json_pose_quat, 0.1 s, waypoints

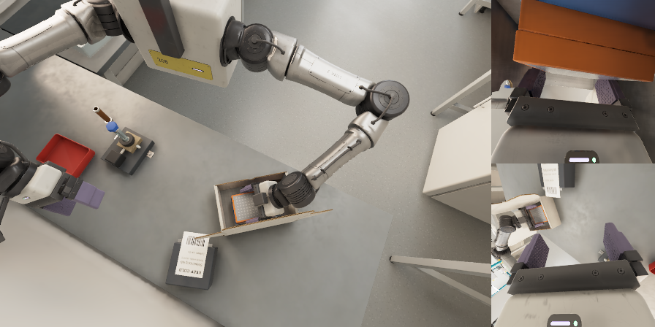R 575 -2 1075, 9 54 -84, 34 -81 -48, 94. L 439 342 859, 34 -63 -70, 88 48 -1, 85. Base. Camera 548 355 1570, -31 -9 -95, -30 95 1
{"right": {"position": [0.575, -0.002, 1.075], "rotation": [0.270, -0.946, -0.154, -0.090], "gripper": 0.094}, "left": {"position": [0.439, 0.342, 0.859], "rotation": [0.331, 0.469, 0.794, -0.200], "gripper": 0.085}, "base": [0.000, 0.000, 0.000]}

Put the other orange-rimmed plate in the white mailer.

{"right": {"position": [0.575, -0.002, 1.076], "rotation": [0.273, -0.944, -0.157, -0.096]}, "left": {"position": [0.440, 0.342, 0.858], "rotation": [0.330, 0.469, 0.794, -0.200], "gripper": 0.094}}
